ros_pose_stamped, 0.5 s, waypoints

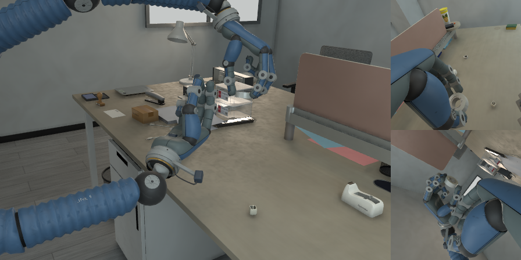R 775 351 385, 6 40 91, 17 90 -41, 30, tips 27 47 198, 41 102 199, 11 103 199, -19 64 107. L 883 513 343, -3 -26 -97, -99 12 -1, 46, tips 26 -34 198, 43 -106 200, 11 -107 200, -18 -69 90. Camera 968 -557 625, -21 91 -37, 97 23 2
right_pose: {position: {x: 0.7753, y: 0.3507, z: 0.3852}, orientation: {x: -0.207, y: 0.013, z: -0.091, w: 0.974}}
right_gripper: {position: 0.0298}
right_thumb: {thumb_x: 0.0266, thumb_y: 0.0469, thumb_z: 0.1979}
right_index: {index_x: 0.0414, index_y: 0.1023, index_z: 0.1993}
right_middle: {middle_x: 0.0114, middle_y: 0.1029, middle_z: 0.1994}
right_ring: {ring_x: -0.0185, ring_y: 0.0641, ring_z: 0.1065}
left_pose: {position: {x: 0.8827, y: 0.5126, z: 0.3428}, orientation: {x: 0.656, y: -0.743, z: 0.089, w: 0.096}}
left_gripper: {position: 0.0464}
left_thumb: {thumb_x: 0.0260, thumb_y: -0.0342, thumb_z: 0.1980}
left_index: {index_x: 0.0427, index_y: -0.1055, index_z: 0.2000}
left_middle: {middle_x: 0.0109, middle_y: -0.1074, middle_z: 0.1995}
left_ring: {ring_x: -0.0184, ring_y: -0.0686, ring_z: 0.0899}

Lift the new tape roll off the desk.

right_pose: {position: {x: 0.7757, y: 0.3511, z: 0.3849}, orientation: {x: -0.208, y: 0.014, z: -0.091, w: 0.974}}
right_gripper: {position: 0.0294}
right_thumb: {thumb_x: 0.0268, thumb_y: 0.0469, thumb_z: 0.1980}
right_index: {index_x: 0.0416, index_y: 0.1028, index_z: 0.1994}
right_middle: {middle_x: 0.0116, middle_y: 0.1026, middle_z: 0.1996}
right_ring: {ring_x: -0.0185, ring_y: 0.0641, ring_z: 0.1066}
left_pose: {position: {x: 0.8462, y: 0.4662, z: 0.4616}, orientation: {x: 0.623, y: -0.756, z: 0.132, w: 0.150}}
left_gripper: {position: 0.0317}
left_thumb: {thumb_x: 0.0271, thumb_y: -0.0491, thumb_z: 0.1960}
left_index: {index_x: 0.0413, index_y: -0.0968, index_z: 0.1979}
left_middle: {middle_x: 0.0107, middle_y: -0.1006, middle_z: 0.1975}
left_ring: {ring_x: -0.0184, ring_y: -0.0686, ring_z: 0.0898}
